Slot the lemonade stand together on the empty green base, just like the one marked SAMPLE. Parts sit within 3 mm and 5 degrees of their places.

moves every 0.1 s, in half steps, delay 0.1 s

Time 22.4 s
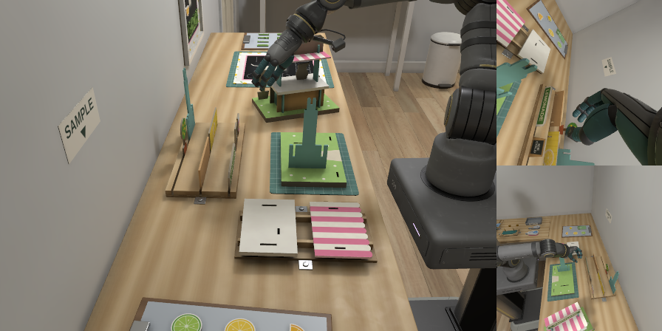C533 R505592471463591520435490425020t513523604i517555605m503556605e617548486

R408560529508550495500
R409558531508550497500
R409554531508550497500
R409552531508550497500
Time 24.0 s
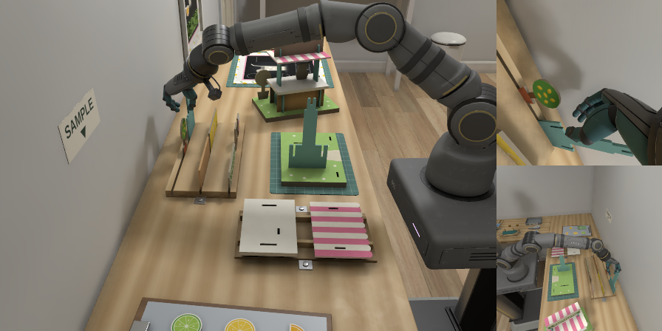C533 R458613488505589546400503505020t513523604i517555605m503556605e560559460

R498500500500500500500
hold
hold
hold
R503516512
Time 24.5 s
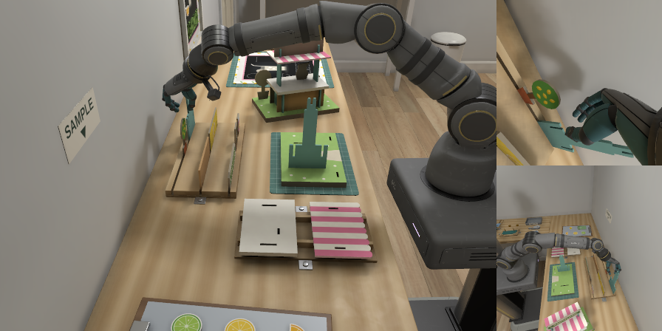C533 R458613488505588546400503505020t513523604i517555605m503556605e559560460

R504532522
R505556534
R506568540t500503500i500497500m500497500
R506570540m501498499
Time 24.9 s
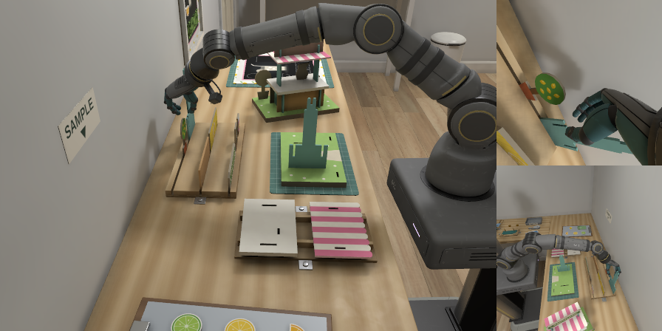C533 R458617491505588546400503505020t513523604i517555605m503556605e559560461

R503558534t500502500i500498500m500498500
R502538522t500503499i500498499m500499499
Rt500506498i500496498m500497499
Rt500501500i500499500m501500500
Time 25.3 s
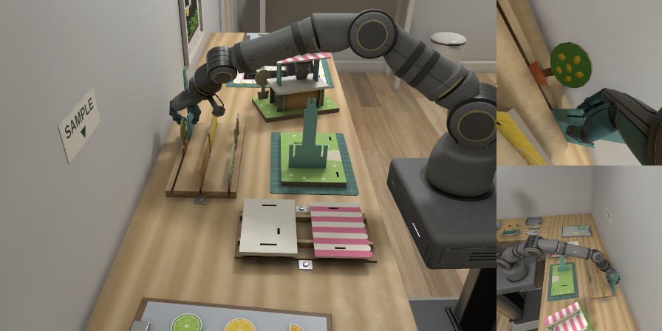C533 R459627496505588546400503505015t513526604i517553605m503554605e558563463

Rt500503500i500498500m500499500
R500500500t500500501i500499501m500497501
R500502500t500502501i500497501
Rt500502501i500497501m500496501
